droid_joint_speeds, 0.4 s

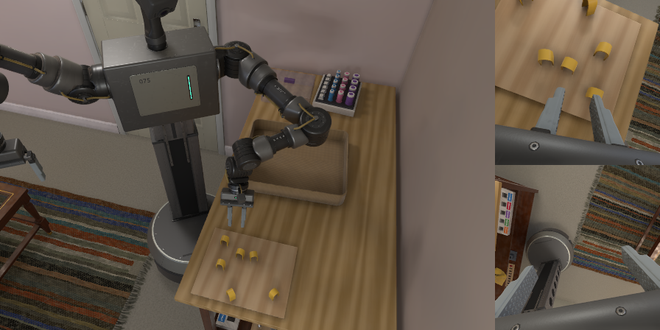R joints -18 139 29 107 -75 44 134, 432 -427 471, 0 0 -100, 0 -100 0, 110. L joints 80 30 -100 121 -68 -42 -29, 502 134 122, 46 -19 -87, -38 -92 0, 34. Torso joints 857. Base. Camera 1153 -28 1194, -63 19 -75, 29 96 1

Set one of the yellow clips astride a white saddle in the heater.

[0.00, 0.00, 0.00, 0.01, 0.00, 0.00, 0.00, 0.00, -0.22, -0.12, -0.02, -0.28, 0.38, -0.04, -0.65, 0.69, 0.001, 0.000, 0.000, 0.000]
